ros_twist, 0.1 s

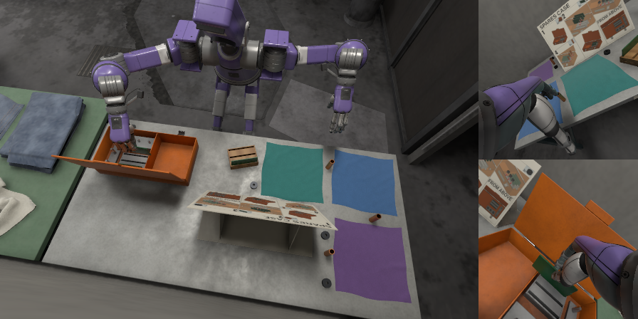R 588 -290 150, 6 3 -100, 98 18 6, 0, tips 16 41 123, 20 54 125, 4 51 124, -12 48 121. L 355 438 157, 0 0 -100, -100 -10 0, 96, tips 15 12 123, 21 -106 124, 4 -106 125, -13 -107 122. Base. Camera 1001 157 955, -46 -6 -89, -14 99 1

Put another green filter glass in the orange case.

right_twist: {linear: {x: 0.026, y: -0.098, z: -0.096}, angular: {x: 0.01, y: 0.01, z: -0.06}}
right_gripper: {position: 0.000}
right_thumb: {thumb_x: 0.000, thumb_y: 0.000, thumb_z: 0.000}
right_index: {index_x: 0.000, index_y: 0.000, index_z: 0.000}
right_middle: {middle_x: 0.000, middle_y: 0.000, middle_z: 0.000}
right_ring: {ring_x: 0.000, ring_y: 0.000, ring_z: 0.000}
left_twist: {linear: {x: 0.000, y: 0.000, z: 0.000}, angular: {x: 0.00, y: 0.00, z: 0.00}}
left_gripper: {position: 0.096}
left_thumb: {thumb_x: 0.000, thumb_y: 0.000, thumb_z: 0.000}
left_index: {index_x: 0.000, index_y: 0.000, index_z: 0.000}
left_middle: {middle_x: 0.000, middle_y: 0.000, middle_z: 0.000}
left_ring: {ring_x: 0.000, ring_y: 0.000, ring_z: 0.000}
cmd_vel: {linear: {x: 0.000, y: 0.000}, angular: {z: 0.00}}
